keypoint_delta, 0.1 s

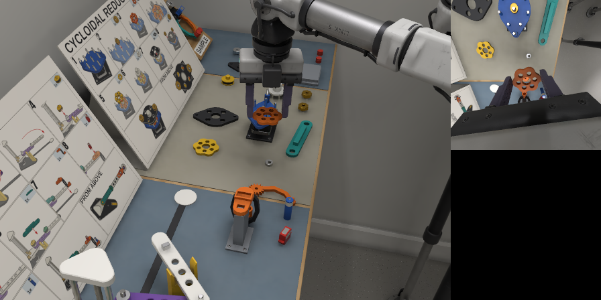R 89 552 803, 1 100 0, 100 -1 0, 56. Camera 697, 1 63 78, 100 -2 0

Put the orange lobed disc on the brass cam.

R504504566510499510489500493
